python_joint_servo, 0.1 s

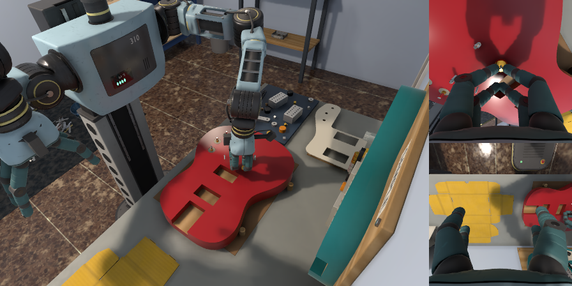R joints 0 108 28 114 -61 107 122, 353 -362 321, 0 0 -100, 0 100 0, 112, tips 19 -66 131, 19 66 131, -19 66 131, -19 -66 131. L joints 90 17 -101 82 -84 78 15, 483 19 64, -6 -6 -100, 66 -75 0, 4, tips 18 11 130, 19 -10 129, -19 -7 131, -19 4 131. Torso joints 679. Base. Camera 777 -415 684, -47 53 -71, 80 60 -7
right.servo_j([-0.007, 1.881, 0.497, 1.982, -1.071, 1.862, 2.137])
right.gripper.move(0.112)
right.move_thumb(0.019, -0.066, 0.131)
right.move_index(0.019, 0.066, 0.131)
right.move_middle(-0.019, 0.066, 0.131)
right.move_ring(-0.019, -0.066, 0.131)
left.servo_j([1.574, 0.301, -1.764, 1.426, -1.458, 1.355, 0.254])
left.gripper.move(0.004)
left.move_thumb(0.018, 0.011, 0.130)
left.move_index(0.019, -0.010, 0.129)
left.move_middle(-0.019, -0.007, 0.131)
left.move_ring(-0.019, 0.004, 0.131)
torso.move(0.679)
base.move(0.000, 0.000, 0.000)

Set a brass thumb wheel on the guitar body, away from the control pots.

right.servo_j([-0.012, 1.884, 0.496, 1.981, -1.072, 1.858, 2.136])
left.servo_j([1.562, 0.296, -1.759, 1.407, -1.461, 1.415, -0.390])
left.gripper.move(0.000)
left.move_thumb(0.019, 0.004, 0.127)
left.move_index(0.019, 0.002, 0.124)
left.move_middle(-0.019, 0.008, 0.123)
left.move_ring(-0.019, -0.012, 0.123)
